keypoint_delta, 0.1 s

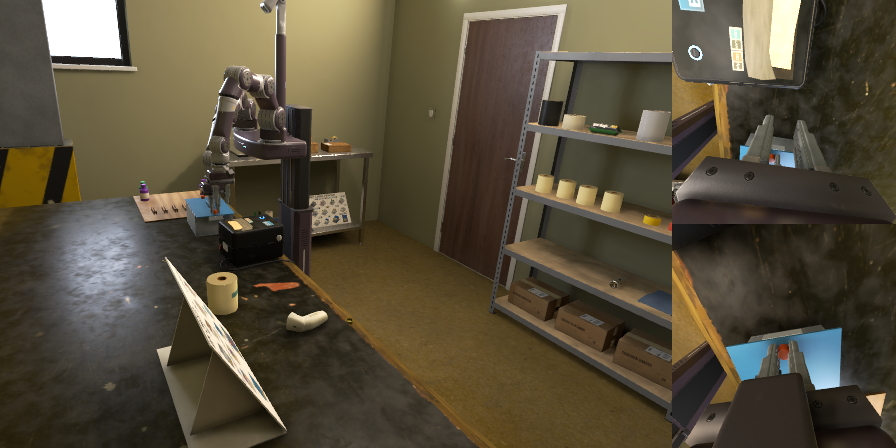R -497 621 1863, 1 100 -1, -89 1 -46, 16. L -434 536 1732, -1 100 1, -89 0 -46, 30. Base. Camera 1622, 2 33 94, 100 -5 0

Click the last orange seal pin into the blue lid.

R501511501486500492514500507 L500500500 B500500500
